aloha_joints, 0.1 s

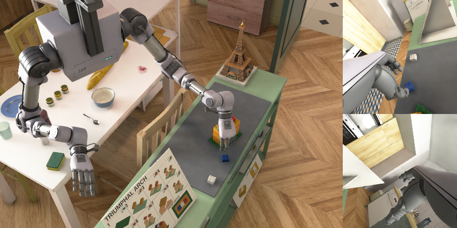R joints -17 17 137 152 53 -161, 454 -291 1104, 54 -45 -71, 79 -1 61, 96, tips 15 -12 123, 26 105 124, 5 106 125, -16 106 122, -40 102 103. L joints 5 27 91 48 -64 -34, 490 381 911, 0 -1 -100, -86 52 -1, 49, tips 15 -15 124, 23 -78 125, 5 -79 125, -11 -40 66, -27 -38 59. Torso joints 604. Base. Camera 1311 -481 2356, -57 40 -72, 59 80 -3
[0.082, 0.475, 1.589, 0.835, -1.116, -0.601, 0.51, 0.015, -0.015, 0.124, 0.023, -0.078, 0.125, 0.005, -0.079, 0.125, -0.011, -0.040, 0.066, -0.027, -0.038, 0.059, -0.299, 0.296, 2.399, 2.658, 0.924, -2.806, 1.00, 0.015, -0.012, 0.123, 0.026, 0.105, 0.124, 0.005, 0.106, 0.125, -0.016, 0.106, 0.122, -0.040, 0.102, 0.103, 0.604, 0.000, 0.000, 0.000]

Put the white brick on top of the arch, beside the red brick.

[0.193, 0.374, 1.458, 0.832, -1.189, -0.812, 0.50, 0.015, -0.015, 0.124, 0.023, -0.078, 0.125, 0.005, -0.078, 0.125, -0.011, -0.040, 0.066, -0.027, -0.038, 0.059, -0.298, 0.297, 2.398, 2.660, 0.924, -2.805, 1.00, 0.015, -0.012, 0.123, 0.026, 0.105, 0.124, 0.005, 0.106, 0.125, -0.016, 0.106, 0.122, -0.040, 0.102, 0.103, 0.604, 0.000, 0.000, 0.000]
